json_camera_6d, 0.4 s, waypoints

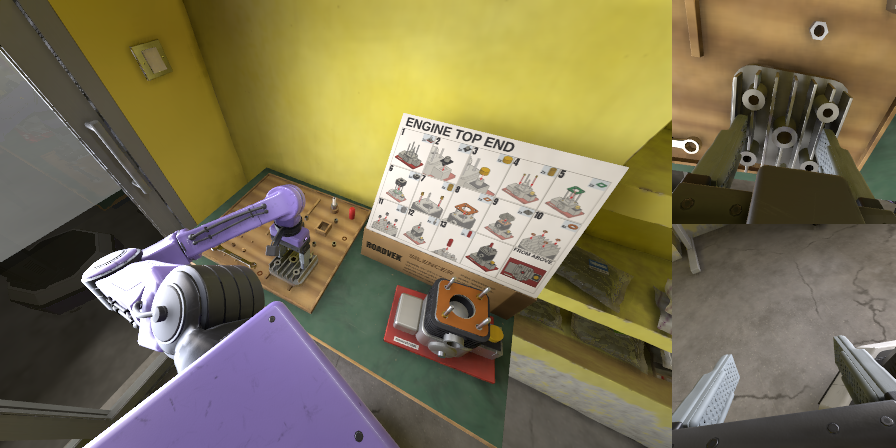R 83 944 517, -61 79 8, -68 -57 47, 94. L -125 97 722, -4 71 71, 88 36 -31, 71. Base. Head 48 50. Camera 1489, 0 -64 -77
{"right": {"position": [0.083, 0.944, 0.517], "rotation": [-0.420, -0.233, -0.877, -0.676, -0.565, 0.473], "gripper": 0.094}, "left": {"position": [-0.125, 0.097, 0.722], "rotation": [0.477, -0.606, 0.636, 0.878, 0.363, -0.312], "gripper": 0.071}, "base": [0.000, 0.000, 0.000], "head": [0.829, 0.872]}

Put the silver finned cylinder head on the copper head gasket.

{"right": {"position": [0.083, 0.945, 0.517], "rotation": [-0.419, -0.233, -0.877, -0.676, -0.565, 0.473], "gripper": 0.094}, "left": {"position": [-0.125, 0.103, 0.729], "rotation": [0.478, -0.609, 0.633, 0.877, 0.363, -0.314], "gripper": 0.071}, "base": [0.000, 0.000, 0.000], "head": [0.829, 0.872]}
